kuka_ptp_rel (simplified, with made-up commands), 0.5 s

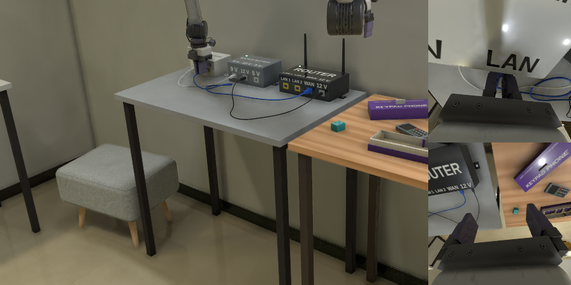R joints -12 6 -26 119 0 -105 27, 275 -115 268, 0 0 -100, 0 -100 0, 94. L joints 24 49 -98 38 123 -22 -30, 245 590 41, -2 0 -100, -1 -100 0, 13. Torso joints 701. Base. Camera -1382 -1096 741, 64 65 -40, 68 -73 -8

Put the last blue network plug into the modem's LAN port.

R: PTP_REL {A1 0.11, A2 -0.03, A3 0.01, A4 -0.06, A5 0.01, A6 -0.01, A7 -0.02}
L: PTP_REL {A1 0.74, A2 -1.75, A3 1.60, A4 -3.42, A5 0.16, A6 -2.25, A7 -1.61}
L: GRIP(0.0)
SET_base({forward 0.0, left 0.0, turn_left 0.05})
